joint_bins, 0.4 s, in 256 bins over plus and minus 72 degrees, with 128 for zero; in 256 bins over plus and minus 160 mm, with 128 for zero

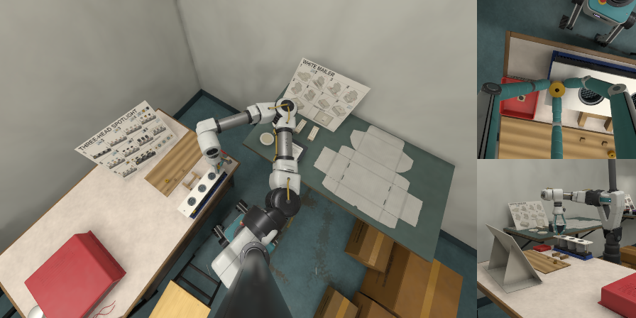R joints 104 55 -91 122 -85 92 165, 414 -161 126, 0 0 -100, 13 99 0, 23, tips 0 -18 199, 17 10 199, -15 9 199. Torso joints 250. Base. Camera 131 -47 987, 26 -25 -93, -70 -71 0

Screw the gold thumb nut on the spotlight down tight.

126 128 131 128 128 130 47 44 128 126 128 130 130 128 125 129 128 128 128 128 128
